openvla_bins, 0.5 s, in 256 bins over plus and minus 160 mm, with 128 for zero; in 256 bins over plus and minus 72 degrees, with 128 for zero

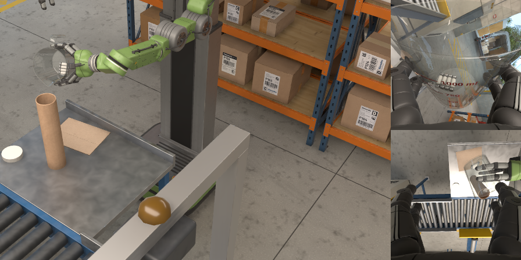R -541 -442 1813, -4 76 65, 82 40 -42, 126, tips 18 -74 147, 18 74 147, -18 74 147, -18 -74 147. L -472 -230 1897, -88 -4 47, -6 -98 -19, 110, tips 18 61 147, 18 -65 147, -18 -59 147, -18 59 147. Camera 1427, 4 -76 -65

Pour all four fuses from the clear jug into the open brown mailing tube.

128 128 128 128 128 128 255 128 128 128 128 128 128 128 128 128 128 128 128 125 129 117 153 132 126 192 128 128 128 128 128 128 128 128 128 128 128 128
